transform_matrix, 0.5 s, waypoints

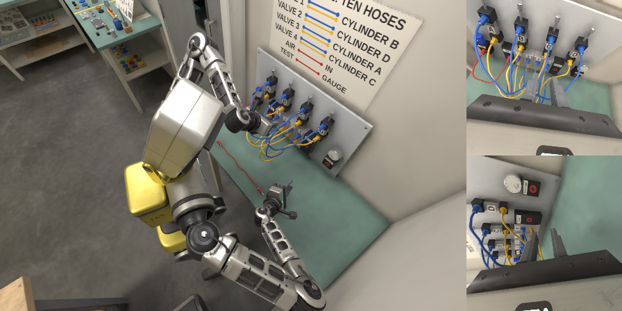R 435 -88 122, 84 45 -30, -6 -47 -88, 25. L 417 89 349, 75 23 -62, 30 -95 1, 24. Base. Camera 110 -379 986, 16 51 -84, 93 -37 -5
right matrix: 0.541 -0.063 0.839 0.435 -0.757 -0.470 0.454 -0.088 0.365 -0.881 -0.302 0.122; gripper: 0.025
left matrix: 0.586 0.300 0.752 0.417 0.192 -0.954 0.231 0.089 0.787 0.009 -0.617 0.349; gripper: 0.024
base: 0.000 0.000 0.000

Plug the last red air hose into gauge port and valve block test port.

right matrix: 0.237 -0.334 0.912 0.408 -0.854 -0.519 0.032 -0.118 0.463 -0.786 -0.409 0.118
left matrix: 0.543 0.435 0.719 0.376 0.275 -0.900 0.337 0.083 0.794 0.015 -0.608 0.361
